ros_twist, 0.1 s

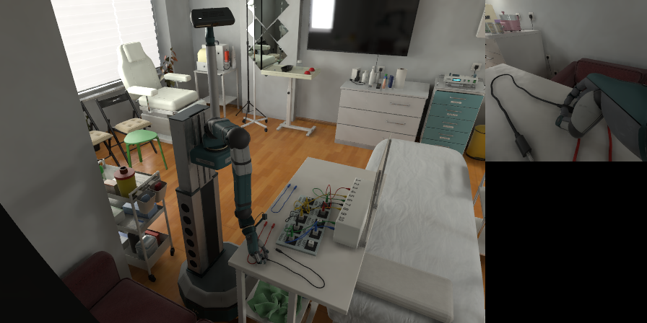R 511 -310 858, 63 13 -77, 19 -98 0, 2, tips 18 34 106, 19 58 107, 7 44 68. Base. Camera 936 -1193 1915, -45 74 -49, 86 50 -3

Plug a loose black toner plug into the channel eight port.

twist: {linear: {x: -0.003, y: -0.010, z: -0.040}, angular: {x: 0.01, y: -0.01, z: -0.06}}
gripper: {position: 0.000}
thumb: {thumb_x: 0.000, thumb_y: 0.000, thumb_z: 0.000}
index: {index_x: 0.000, index_y: 0.000, index_z: 0.000}
middle: {middle_x: 0.000, middle_y: 0.000, middle_z: 0.000}
cmd_vel: {linear: {x: 0.000, y: 0.000}, angular: {z: 0.00}}
